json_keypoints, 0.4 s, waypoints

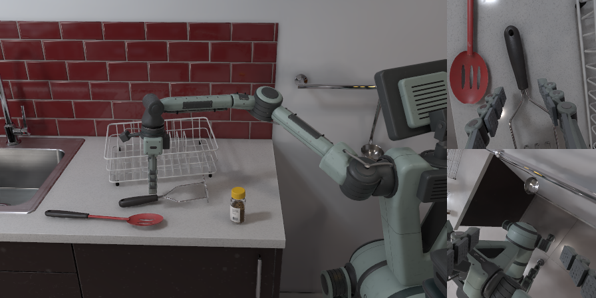R 346 -269 358, 14 52 -84, 17 -85 -50, 116. L 272 768 75, 0 8 -100, 100 3 0, 53. Camera -880 730 765, 88 -13 -45, -15 -99 0
{"right": {"points": [329.2, -332.2, 458.8, 334.7, -211.7, 391.9, 357.7, -327.2, 323.9]}, "left": {"points": [272.3, 758.1, 194.4, 308.2, 768.8, 74.7, 235.4, 766.9, 74.8]}}

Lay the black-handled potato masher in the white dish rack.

{"right": {"points": [329.2, -332.1, 458.8, 334.7, -211.6, 391.9, 357.7, -327.1, 324.0]}, "left": {"points": [271.8, 759.1, 140.7, 307.8, 769.6, 21.0, 235.0, 768.1, 21.1]}}
